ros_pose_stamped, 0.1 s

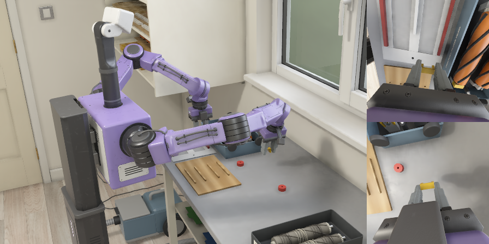R 624 -140 85, 4 34 -94, 99 -12 0, 31. L 467 138 93, 0 0 -100, 99 -14 0, 31. Base. Camera -384 -1545 964, 38 84 -40, 90 -44 -6
right_pose: {position: {x: 0.6236, y: -0.1404, z: 0.0847}, orientation: {x: -0.736, y: -0.654, z: -0.129, w: 0.114}}
right_gripper: {position: 0.0311}
left_pose: {position: {x: 0.4667, y: 0.1378, z: 0.0932}, orientation: {x: 0.754, y: 0.657, z: 0.001, w: 0.000}}
left_gripper: {position: 0.0311}
base: {forward: 0.0000, left: 0.0000, turn_left: 0.000}

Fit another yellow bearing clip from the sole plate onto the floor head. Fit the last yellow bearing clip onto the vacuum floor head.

right_pose: {position: {x: 0.6329, y: -0.0862, z: 0.1135}, orientation: {x: -0.736, y: -0.655, z: -0.127, w: 0.114}}
right_gripper: {position: 0.0171}
left_pose: {position: {x: 0.5123, y: 0.1838, z: 0.1151}, orientation: {x: 0.753, y: 0.658, z: 0.000, w: -0.001}}
left_gripper: {position: 0.0171}
